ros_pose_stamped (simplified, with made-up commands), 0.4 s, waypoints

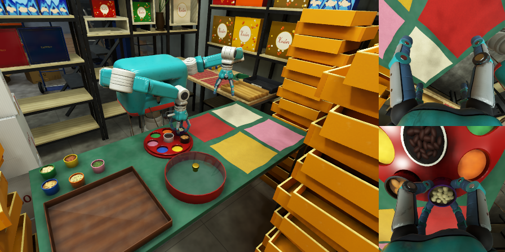R 395 -33 47, 0 -1 -100, -68 73 -1, 49, tips 0 -30 123, 31 0 123, 0 32 123, -31 0 123. L 382 290 209, 0 0 -100, 0 -100 0, 126, tips 0 73 123, 73 0 123, 0 -73 123, -73 0 123. Base. Camera 1176 -560 648, -68 52 -52, 59 81 4
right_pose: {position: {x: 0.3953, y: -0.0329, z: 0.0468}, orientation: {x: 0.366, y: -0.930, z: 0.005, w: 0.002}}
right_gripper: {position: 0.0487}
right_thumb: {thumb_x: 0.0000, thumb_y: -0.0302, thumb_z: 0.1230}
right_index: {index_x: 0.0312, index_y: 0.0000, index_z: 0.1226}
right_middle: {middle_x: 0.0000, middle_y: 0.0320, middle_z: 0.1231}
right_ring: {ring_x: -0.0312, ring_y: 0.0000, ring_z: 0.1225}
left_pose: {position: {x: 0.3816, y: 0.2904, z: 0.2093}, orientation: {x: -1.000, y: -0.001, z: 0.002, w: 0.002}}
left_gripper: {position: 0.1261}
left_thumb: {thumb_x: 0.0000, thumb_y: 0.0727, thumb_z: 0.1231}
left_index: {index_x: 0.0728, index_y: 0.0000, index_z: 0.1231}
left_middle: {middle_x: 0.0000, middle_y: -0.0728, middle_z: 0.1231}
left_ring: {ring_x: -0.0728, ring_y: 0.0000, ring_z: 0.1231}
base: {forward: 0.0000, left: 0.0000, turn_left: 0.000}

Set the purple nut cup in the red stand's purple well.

right_pose: {position: {x: 0.3946, y: -0.0327, z: 0.0444}, orientation: {x: 0.366, y: -0.931, z: 0.005, w: 0.002}}
right_gripper: {position: 0.0339}
right_thumb: {thumb_x: 0.0000, thumb_y: -0.0257, thumb_z: 0.1215}
right_index: {index_x: 0.0247, index_y: 0.0000, index_z: 0.1211}
right_middle: {middle_x: 0.0000, middle_y: 0.0244, middle_z: 0.1211}
right_ring: {ring_x: -0.0251, ring_y: 0.0000, ring_z: 0.1210}
left_pose: {position: {x: 0.3814, y: 0.2903, z: 0.2094}, orientation: {x: -1.000, y: 0.000, z: 0.002, w: 0.002}}
base: {forward: 0.0003, left: 0.0000, turn_left: 0.000}
